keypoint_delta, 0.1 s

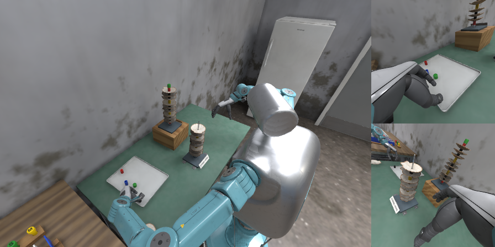R 272 663 938, -5 95 -30, -99 0 15, 96, tips 15 -13 123, 24 106 124, 7 106 125. L -218 833 458, 38 87 33, 66 0 -75, 15, tips 15 -26 124, 16 -68 126, 6 -43 75. Base. Camera 930, 2 61 79, 100 -4 0

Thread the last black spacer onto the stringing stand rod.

R500500500t500500500i500500500m500500500 L488517486503500498497500504t500500500i500500500m500500500 B500500500
